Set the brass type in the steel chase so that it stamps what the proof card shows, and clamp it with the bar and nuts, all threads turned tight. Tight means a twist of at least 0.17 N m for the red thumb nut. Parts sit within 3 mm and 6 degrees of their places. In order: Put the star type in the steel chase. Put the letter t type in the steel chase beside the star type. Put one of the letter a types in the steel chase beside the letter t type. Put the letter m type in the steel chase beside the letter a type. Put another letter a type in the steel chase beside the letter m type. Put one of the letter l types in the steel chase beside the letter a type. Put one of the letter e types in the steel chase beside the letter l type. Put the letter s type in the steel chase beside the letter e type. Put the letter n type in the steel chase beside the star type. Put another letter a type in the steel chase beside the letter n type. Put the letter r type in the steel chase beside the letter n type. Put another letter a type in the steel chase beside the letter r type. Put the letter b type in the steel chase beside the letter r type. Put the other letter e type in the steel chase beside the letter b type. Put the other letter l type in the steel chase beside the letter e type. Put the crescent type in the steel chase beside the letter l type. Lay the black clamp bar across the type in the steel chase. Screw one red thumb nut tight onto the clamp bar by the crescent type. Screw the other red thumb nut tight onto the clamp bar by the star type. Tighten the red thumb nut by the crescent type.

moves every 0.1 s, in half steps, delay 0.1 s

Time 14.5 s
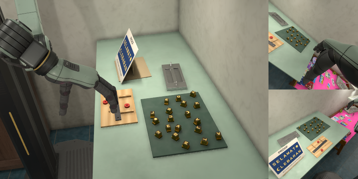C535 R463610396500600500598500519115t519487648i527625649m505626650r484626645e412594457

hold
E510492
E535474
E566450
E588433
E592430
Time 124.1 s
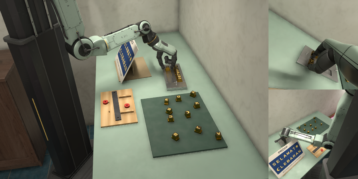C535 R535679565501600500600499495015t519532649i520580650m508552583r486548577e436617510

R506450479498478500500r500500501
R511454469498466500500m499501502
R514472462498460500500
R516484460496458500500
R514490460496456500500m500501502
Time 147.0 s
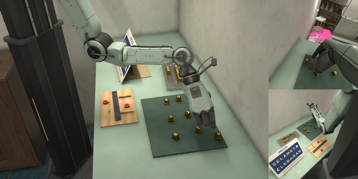C535 R564669436534594502495504400014t519533648i520579650m508553589r486549579e461611494

R501520492
R502510498
hold
hold
R512506501
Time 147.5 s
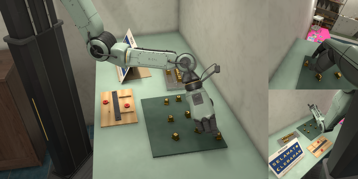C535 R565673432535594500491503400014t519533648i520579650m508553589r486549579e463610493

R524514500
R524520498
R516520498
R506518501
R502514500i500496500
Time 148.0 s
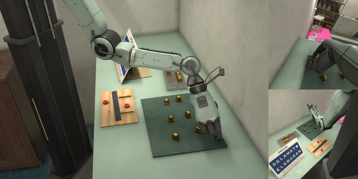C535 R569677432535594500491503400014t519533648i520579650m508553589r486549579e468608491

R500510500t500504501i501493500
R500506500t500508501i501493500
Rt500510500i501493499
Rt500503499
R498502500t501505498i501491498m500500498r500500498
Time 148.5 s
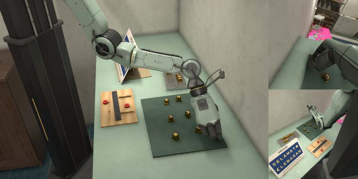C535 R570680432535594500491503400006t519538650i521573651m508553590r486549579e469608491

Rt501508496i502488496m500500496r500500496
Rt501509497
Rt501511497i502489497m500500496r500500497
R500496500t501512497m500500496r500500497
R500482500m500500496r500500497
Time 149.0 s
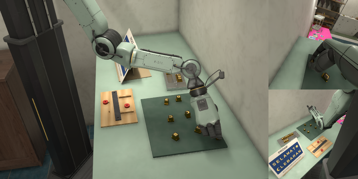C535 R569680432535594500491503400005t519537648i522570650m508553585r486549575e469608491

R500466502m500500496r500501497
R498452516500494500500m500500496r500501497
R492446537500486500500
R481458566498474500500m500500497r500501497
R473474593498462500500
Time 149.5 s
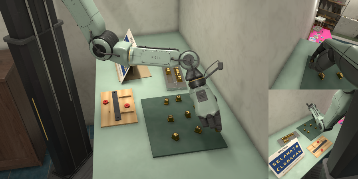C535 R568670436535594501496503400005t519538648i522571651m508553579r486550571e464610493

R471488607498456500500m500501497r500501498
R473494611498456498500
R471500611498456498500
R471502611498454498500
R471502611500454498500t502511497r500501499
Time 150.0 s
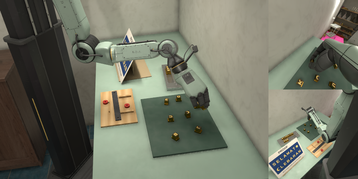C535 R560666465532594511534499406005t519538648i522571651m508554576r486551568e443616502

R471500611500454498500
R473500611500454498500
R473500611500454498500
R471500611500454496500
R471502611502454496500
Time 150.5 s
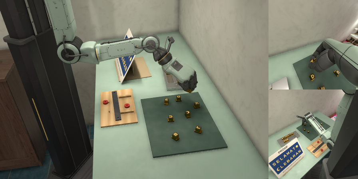C535 R551666496526594521570497429005t519538648i522571651m508554576r486552567e426617505

R471502611502454498500
R473500611502454498500
R475500611502456498500
R475502607502456498500
R476504599502460498500t502510498
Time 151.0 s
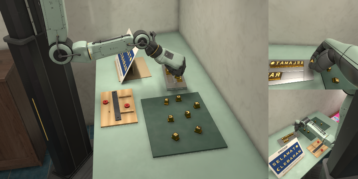C535 R542666526518594529593494464005t519538648i522571651m508554576r486552567e417617503

R479508587502466498500
R483514570504472498500
R487518554504478498500
R493522531502486500500
R497522512
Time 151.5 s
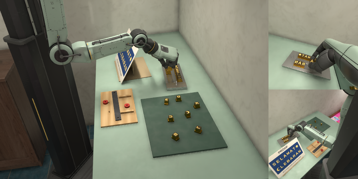C535 R536669548510594534599492492006t520538649i522571651m508554576r486552567e417617502

R498516504502498500500
hold
hold
hold
R500502500
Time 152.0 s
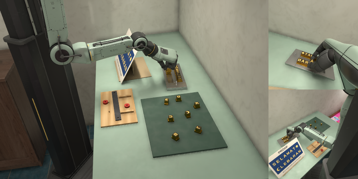C535 R536672550510593535600492495006t520538649i522571651m508554576r486552567e418617502

R502506500
R502508502
R500508502
R500510502
R500510500
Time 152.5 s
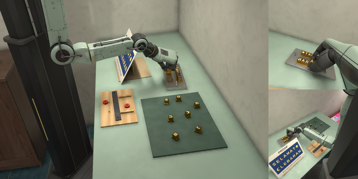C535 R536674550509593535600492495006t520538649i522571651m508554576r486552567e418617502

R500510500
R498510500
R498508500500500502500
R496508500500500504500
R500508502501500506500
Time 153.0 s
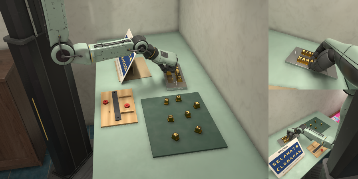C535 R536677550509593535600493495006t520538649i522571651m508554576r486552567e419617502

R502508502499500512500
R502510502499500514500
R504508504499500510500
R502504504499500506500
R500500502
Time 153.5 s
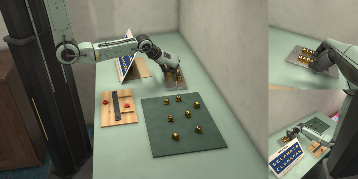C535 R536679551500594534600502495005t520538649i522571651m508554576r486552567e423617504

Rt503510497i501488496
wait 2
Rt502505499i501494499
Rt500501500i500501500
Rt500499500
Ri500501500
Rt500499500
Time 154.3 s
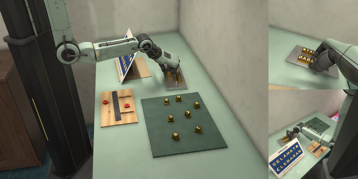C535 R536679551500594534600502495008t519537649i521573651m508554576r486552567e424617504

Rt500499500i500501500
R500500500t500495500i499505499m500500501r500500501
Rt500495500i499509499m500500502r500498505
Ri499506499m500499508r500499506
Rt501500500m500499506r500499506
R500492500t500501500m500499509r500499506
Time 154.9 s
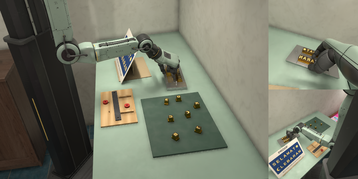C535 R536679551500594534600502495016t519531649i520580650m508553581r486550572e424617504

R500478500i500499501m500500506r500499505
R499464490500498500500t500501500i500501500m500500506r500498505
R499452474498494500500t500505499i500497499m500500502r500499502
R499454446496490500500t500501500i500499500m500500502r500499502
R496466418494486501500
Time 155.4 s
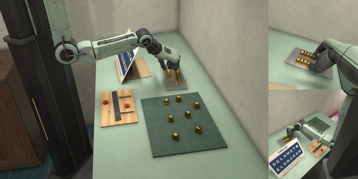C535 R536670547499594533600502498012t520535648i520579649m508552589r486548579e423617504

R494480398492484501500
R493488392490482499500
R495494390490480499500
R495498388490480499500
R495502388488482499500
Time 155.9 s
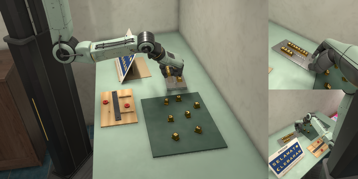C535 R535666518495597526599501515013t519534649i520579650m508552590r486548580e423617506

R495502388488482499500
R493502388490482499500
R493500386490480497500
R495500386490480497500
R495502386488482499500
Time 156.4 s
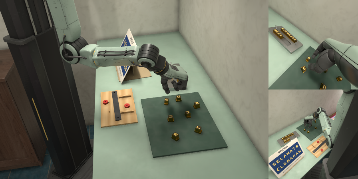C535 R533666487495599516595499532013t519534649i520579650m508552590r486548580e432617504

R493502388488482499500
R493500388490480497500
R495500388492482497500
R495500390492482497500
R494502400492484497500
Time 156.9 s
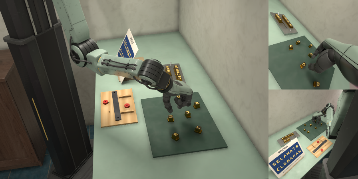C535 R532667455497600507587499548013t519534649i520579650m508552590r486548580e445615491

R493504412492486497500
R495508428492488497500
R496512444494490497500
R498518462496494498500
R498520480
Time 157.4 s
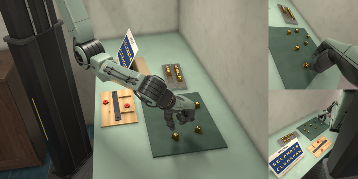C535 R532669434501600501581499559013t519534649i520579650m508552590r486548580e453610477

R499518494498498500500
hold
hold
hold
hold
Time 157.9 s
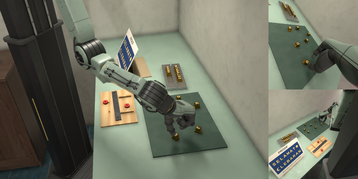C535 R531672433500600500580499560013t519534649i520579650m508552590r486548580e454609475

R496510504
R493518509
R493524511
R495526509
R498524504
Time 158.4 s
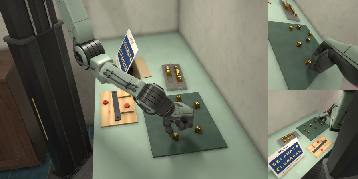C535 R530676435500600500580499560013t519534649i520579650m508552590r486548580e453610476

R500518500t500502500i500497500
R500512500t500505500i501494500
R500506500t500508500
Rt500505500i501494500
Rt500499500i500494500
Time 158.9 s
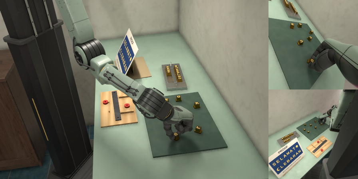C535 R530680435500600500580499560005t519539649i521574650m508552590r486548580e453610477

Rt500502499i500497499
Rt501507498i501495498m500500498r500501498
Rt501513497i501493497m500499496r500500496
Ri501492497
R500496500i502490497m500500496r500500496
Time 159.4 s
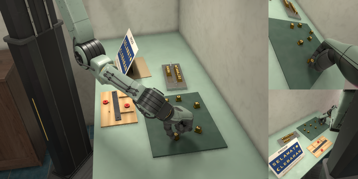C535 R530680435500600500580499560003t520540649i521572650m508552587r486548577e453610477

R500484500500502500500m500500496r500500497
R500472500500508500500m500500496r500500497
R500476500500524500500i501490497m500500496r500501497
R500486500500542500500
R498494500500558500500m500500496r500501497
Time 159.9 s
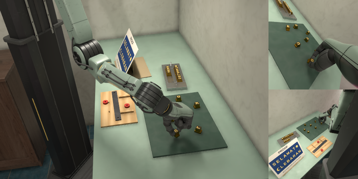C535 R530675435500600500587500549003t519540649i522572650m508552581r486549572e451611479

R498498500500566500500
R500500500500568500500m500501497r500501497
R500500500500568500500
R500500500498562500500
R500502498498552500500m500501499r500501499
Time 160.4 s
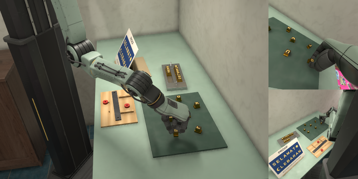C535 R530675435500600501599500488003t519540649i521572650m508553577r486550568e440616493

R500510500498540498500
R500518500498530498500
R500522500498518500500
R500520500
R500512500
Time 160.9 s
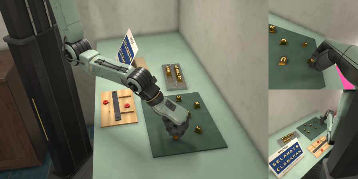C535 R530679434500600500592500460004t519540649i521572650m508554576r486551568e436617499

R500504500
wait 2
Rt501505499i501495499
Rt500501500i500499500
Rt500499500i500501500
hold
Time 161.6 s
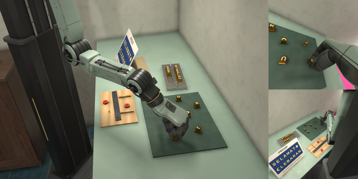C535 R530680434500600500592500460005t519539649i522573650m508554576r486551568e436617499

Rt500499500i500501500
Rt500499500i500501500
Rt500495500i499505500m500500501r500500501
Rm500501504r500498505
Rm500498508r500499506
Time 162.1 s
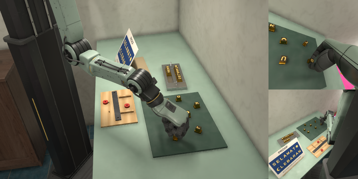C535 R530680434500600500592500460011t519536649i521577650m508554577r486551568e436617499

Rm500499505r500499506
Rm499499508r500499506
Rm499500506r500499505
R500492500m500500506r500499504
R500476500
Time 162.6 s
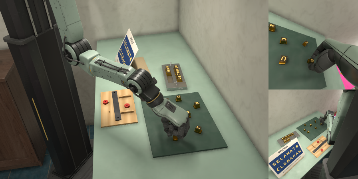C535 R530680434500600500592500460013t519534649i521579650m508552588r486549578e436617499

R500460500502492500500m500500501
R500448500504478500500
R504452498504462500500
R506468495506446499500
R508482495508436499500
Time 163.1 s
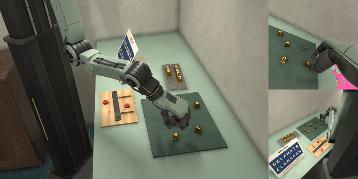C535 R530669434501600502598500481013t519533649i521579650m508552589r486548579e438616496

R508490495510432501500
R508494495508428503500
R508496495508428503500
R508498497508428503500
R510500497509430505500
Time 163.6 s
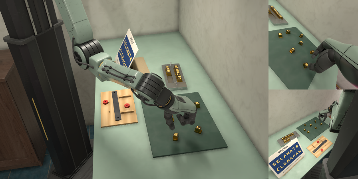C535 R532667434495600508589501545013t519533649i521579650m508552589r486548579e452611478

R510500497507434505500
R508502497505440506500
R506506499505448506500
R506512501503458506500
R504516500502468504500
